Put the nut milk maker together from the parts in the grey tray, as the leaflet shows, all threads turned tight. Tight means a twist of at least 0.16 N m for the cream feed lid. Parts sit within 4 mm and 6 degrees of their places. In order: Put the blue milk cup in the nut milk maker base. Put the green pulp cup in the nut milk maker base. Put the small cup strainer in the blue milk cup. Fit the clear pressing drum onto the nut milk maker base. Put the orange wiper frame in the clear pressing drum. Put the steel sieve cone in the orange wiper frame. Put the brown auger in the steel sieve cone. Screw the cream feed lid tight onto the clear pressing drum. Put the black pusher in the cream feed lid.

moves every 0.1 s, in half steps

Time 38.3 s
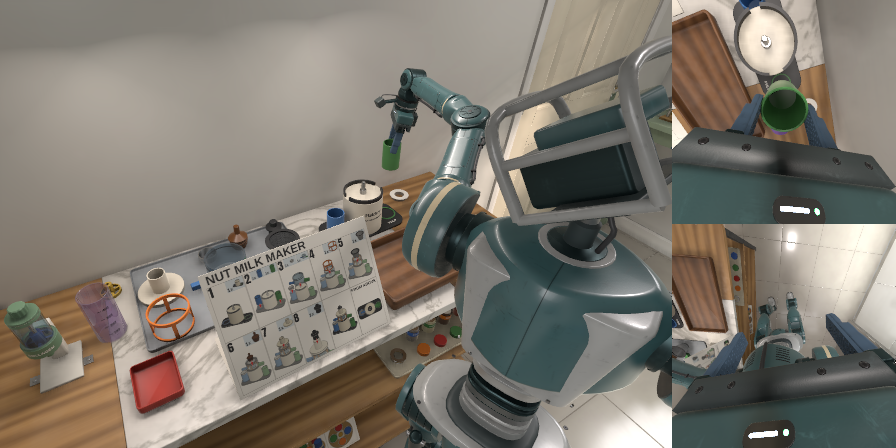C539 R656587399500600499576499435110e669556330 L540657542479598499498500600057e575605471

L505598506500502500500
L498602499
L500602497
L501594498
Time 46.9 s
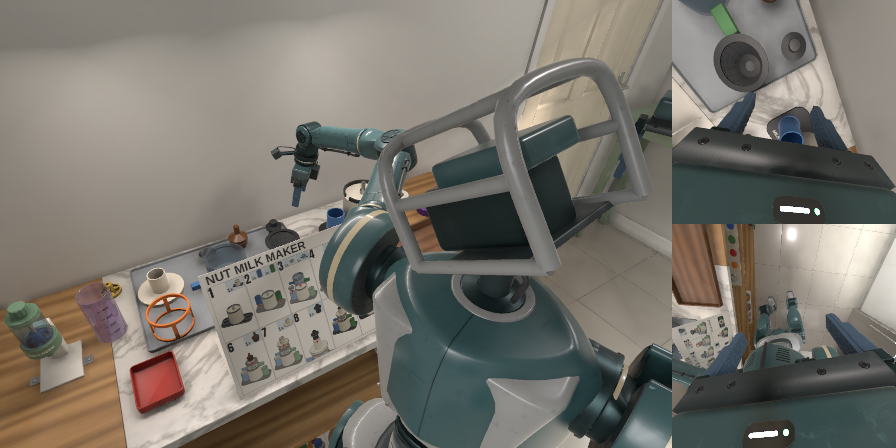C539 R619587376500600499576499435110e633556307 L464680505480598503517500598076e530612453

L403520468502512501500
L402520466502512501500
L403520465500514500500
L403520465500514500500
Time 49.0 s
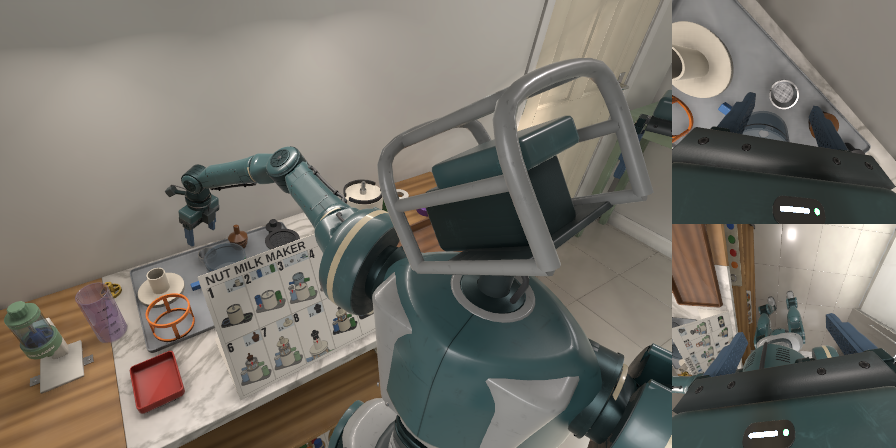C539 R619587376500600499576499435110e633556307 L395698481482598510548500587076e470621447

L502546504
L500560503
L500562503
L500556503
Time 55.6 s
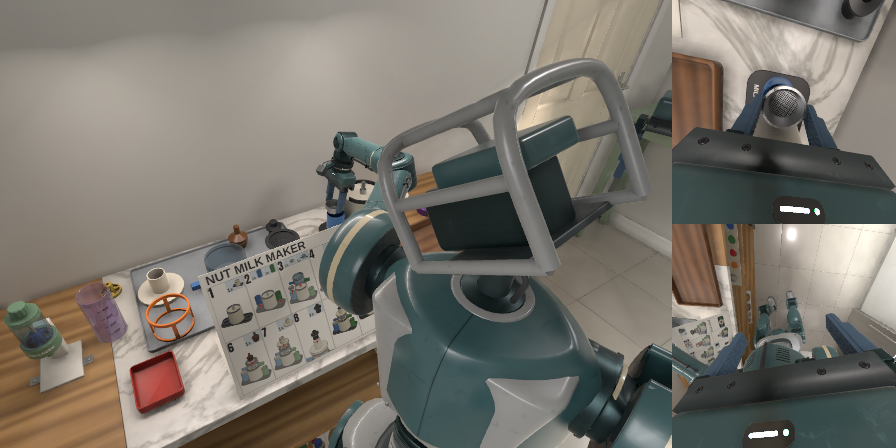C539 R619587376500600499576499435110e633556307 L493693515482598489449500586056e532625453

L505502494
L505502494
L503506492
L502508497
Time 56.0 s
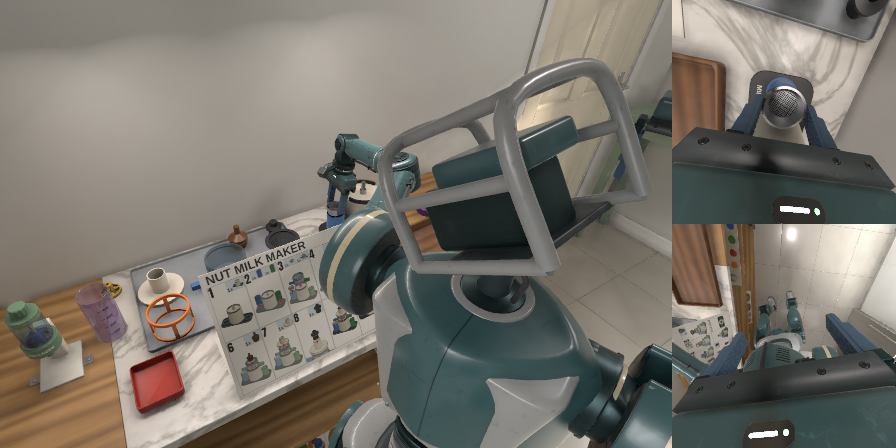C539 R619587376500600499576499435110e633556307 L494694513482598489449500586056e534625452

L500510500
L498510499
L498510499
L500510500
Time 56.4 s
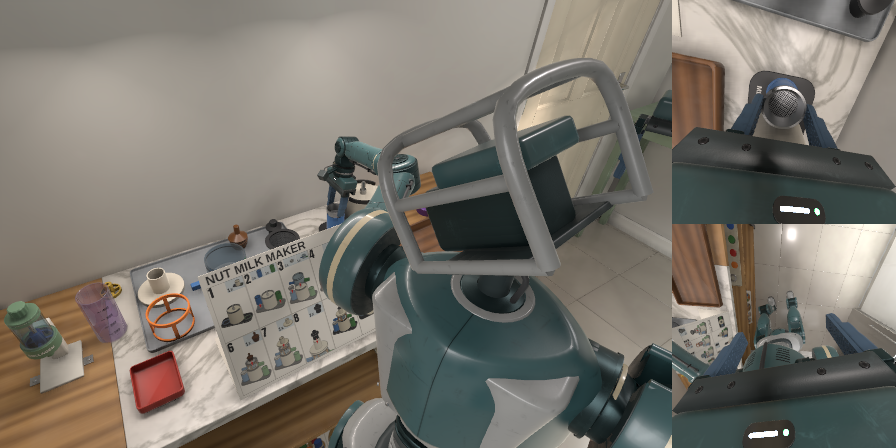C539 R619587376500600499576499435110e633556307 L494696513482598489449500586056e534626452

L500512500
L500510500
L499510502
L500510500
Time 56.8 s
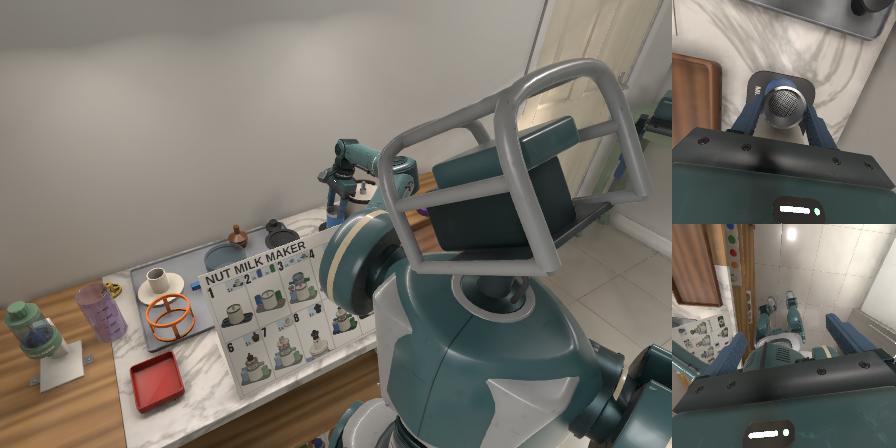C539 R619587376500600499576499435110e633556307 L494698513482598489449500586056e534628452

L500500500
L500498500
hold
hold
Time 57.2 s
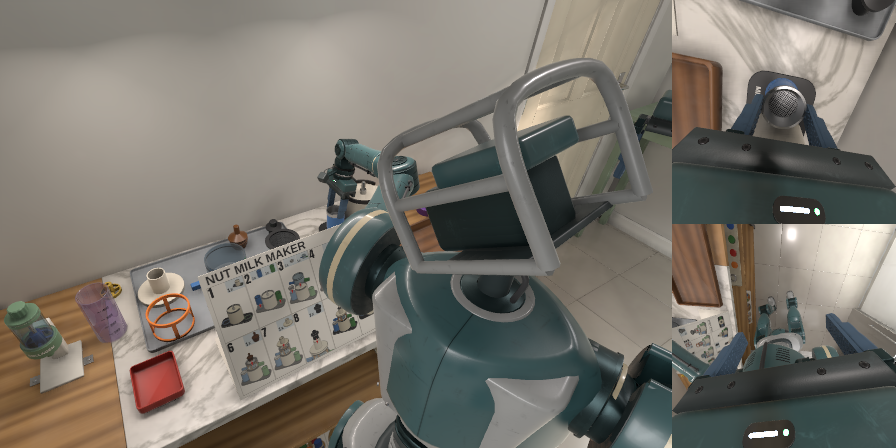C539 R619587376500600499576499435110e633556307 L494698513482598489449500586056e534628452

hold
hold
L500500500500500500512
hold
hold
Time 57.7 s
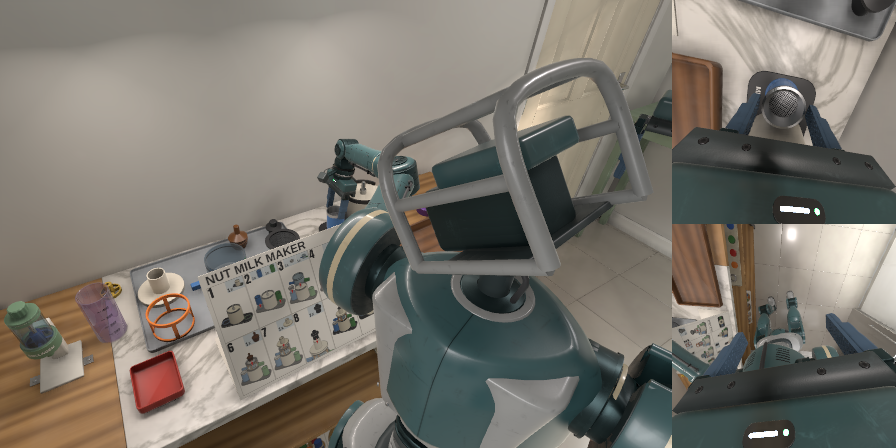C539 R619587376500600499576499435110e633556307 L494698513482598489449500586068e534628452

L502500501
hold
hold
hold
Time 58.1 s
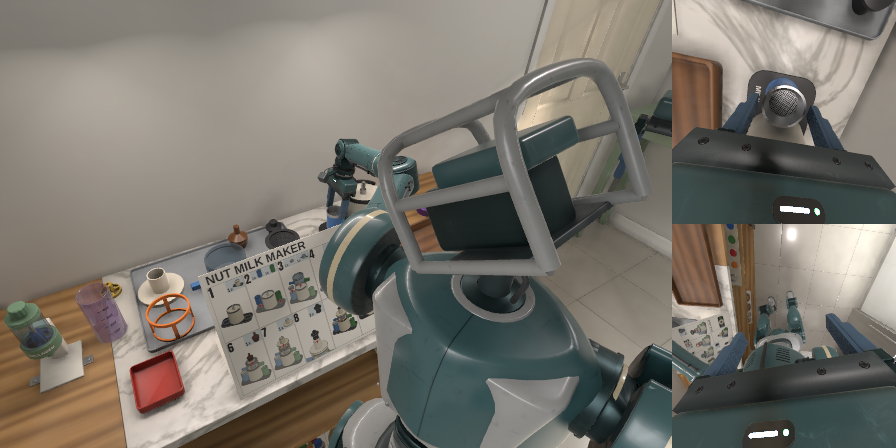C539 R619587376500600499576499435110e633556307 L495698513482598489449500586068e534628452

L495478496
L486456492
L464448477502500497500
L443454463504500495506
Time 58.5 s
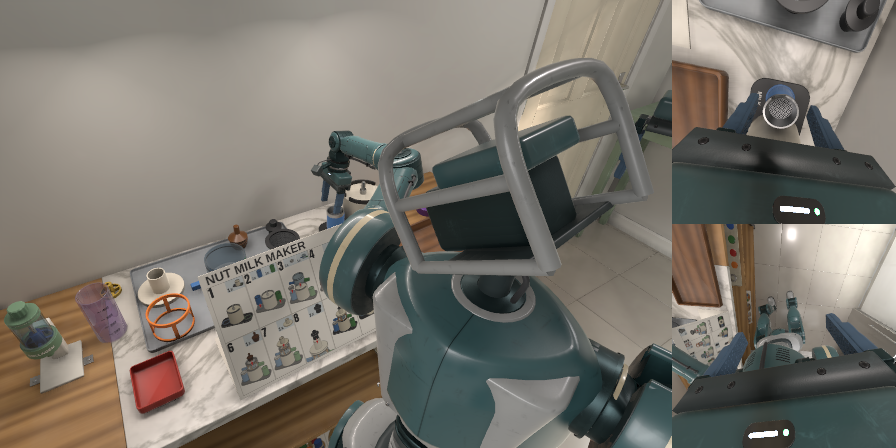C539 R619587376500600499576499435110e633556307 L489689510484598490449500586068e535622452

L426470452504500495500
L418488446501500496500
L415502446501500496500
L415508446504500495500
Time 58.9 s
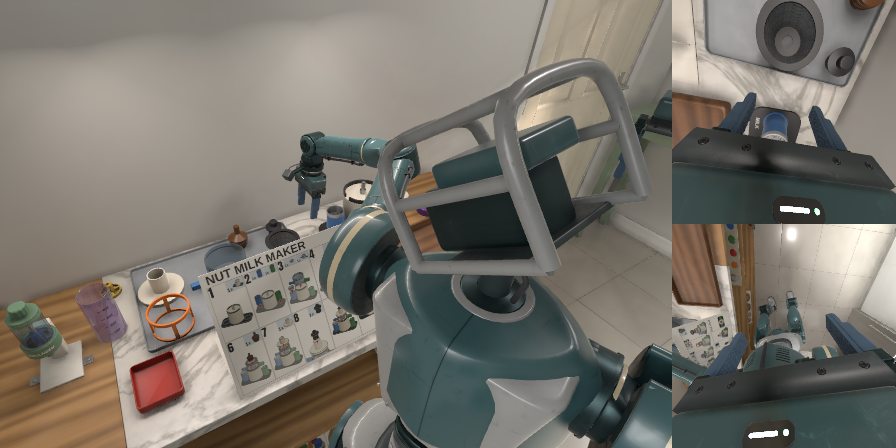C539 R619587376500600499576499435110e633556307 L471687498488599492449500586074e533617452

L416510445504500495500
L416510445504500495500
L415510446504500495500
L415510446502498494500
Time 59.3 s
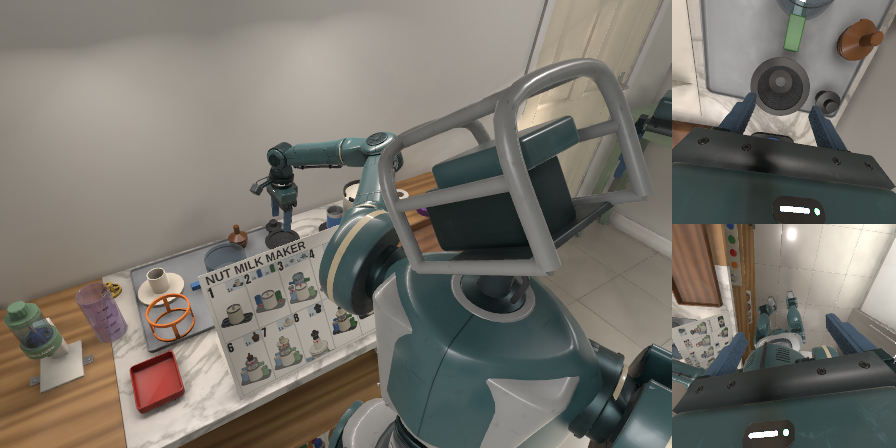C539 R619587376500600499576499435110e633556307 L452689486492600495449500586074e523614455

L415510446502498494500e430490509
L415510446504500495500e428488505
L415510446504500495500
L417510448504500495500
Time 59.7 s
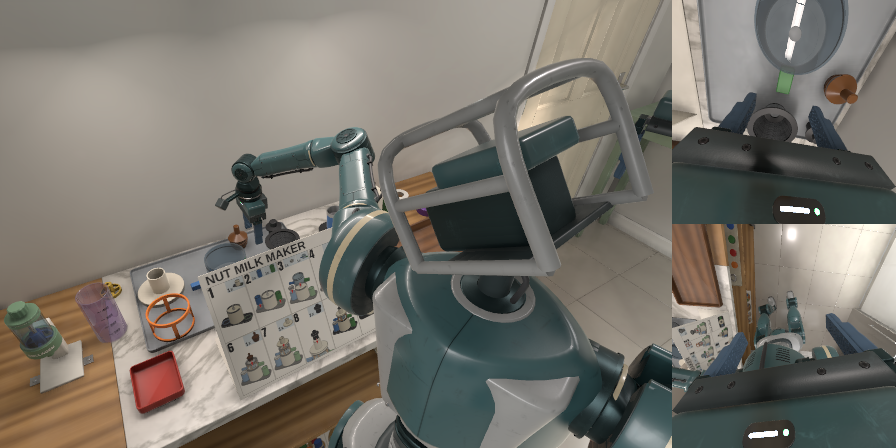C539 R619587376500600499576499435110e633556307 L433691474496600497448500586074e506613456

L423512450504500495500
L429514455504500495500
L440516463
L452516470501500498500
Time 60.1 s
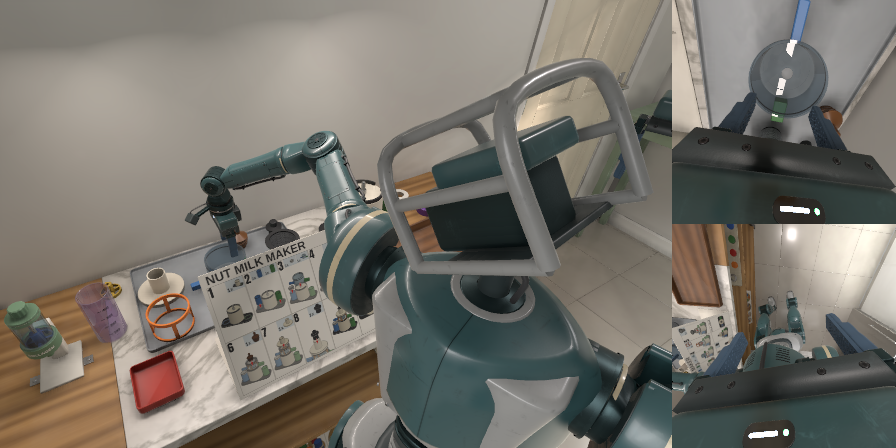C539 R619587376500600499576499435110e633556307 L419695464500600499448500586074e490614454

L469516481
L483514489
L494508495
hold
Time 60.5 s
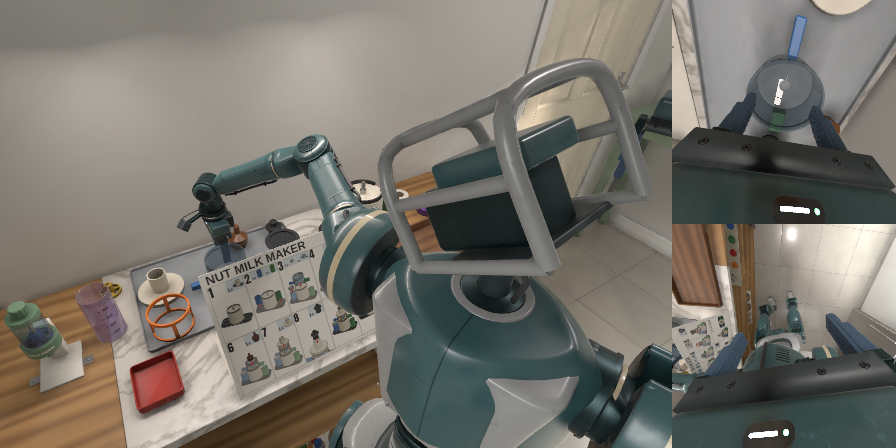C539 R619587376500600499576499435110e633556307 L415697462500600500448500586074e485616453

hold
L502500501501500498500
hold
hold
L502516504
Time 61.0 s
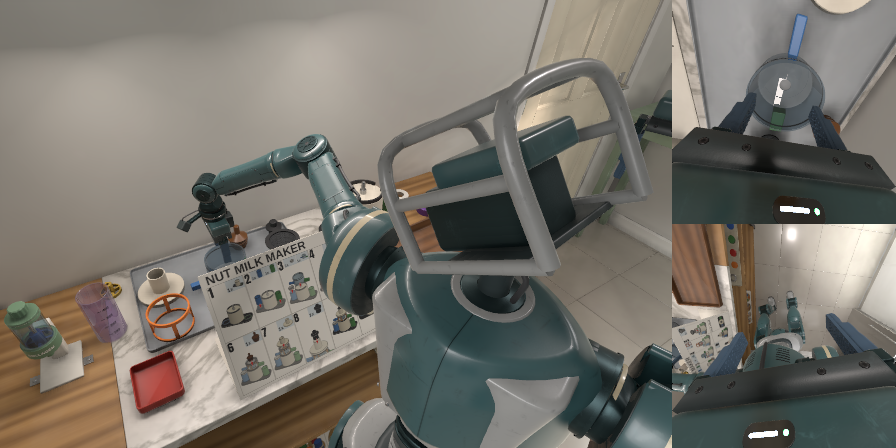C539 R619587376500600499576499435110e633556307 L415697462501600500448500586074e485616453

L504530508
L502534507
L500532503
L500524500
